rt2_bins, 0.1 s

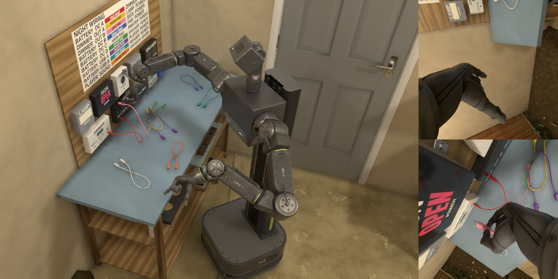R 531 -454 1014, 81 47 -35, -22 -32 -92, 0, tips 15 30 90, 16 48 92, 6 37 53, -8 35 48, -18 35 43. L 521 238 1011, 71 41 -57, -50 87 0, 61, tips 13 11 103, 13 -89 104, 5 -37 62, -9 -33 56, -18 -33 51. Base. Camera 862 1162 2120, -36 -68 -64, -90 44 3

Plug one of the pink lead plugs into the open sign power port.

0 133 125 124 128 132 123 255 128 128 128 128 128 128 128 128 128 128 128 128 128 128 128 128 128 128 128 128 128 63 128 128 128 128 128 128 128 128 128 128 128 128 128 128 128 128 128 128
